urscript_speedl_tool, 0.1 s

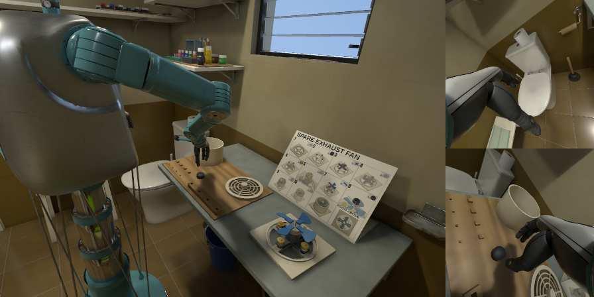R -80 522 972, 0 100 0, 36 0 93, 53, tips 15 13 124, 24 81 125, 7 80 125. L -540 470 1222, 0 100 0, -28 0 -96, 96, tips 15 12 123, 21 -106 124, 4 -106 125. Base. Camera 627, 2 42 91, 100 -4 0

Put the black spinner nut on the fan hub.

speedl(in_tool([0.015, 0.004, 0.093, -0.02, 0.08, -0.07]), a=5) # right
rq_move(114) # right
set_thumb([0.000, 0.000, 0.000]) # right
set_index([0.000, 0.000, 0.000]) # right
set_middle([0.000, 0.000, 0.000]) # right
speedl(in_tool([0.000, 0.000, 0.000, 0.00, 0.00, 0.00]), a=5) # left
rq_move(0) # left
set_thumb([0.000, 0.000, 0.000]) # left
set_index([0.000, 0.000, 0.000]) # left
set_middle([0.000, 0.000, 0.000]) # left
set_base([0.000, 0.000, 0.00])
